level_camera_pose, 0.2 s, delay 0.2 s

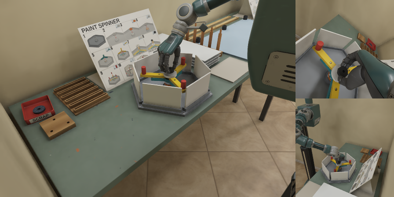R 77 427 776, 0 100 -1, -76 -1 -65, 27, tips 17 27 124, 25 68 125, 7 69 125, -10 41 57, -22 41 51. Base. Camera 529, -3 60 80, 100 5 0
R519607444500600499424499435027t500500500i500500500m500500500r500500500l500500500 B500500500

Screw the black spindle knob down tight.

R519606444499600499401499486012t500522493i498487496m499488496r500502499
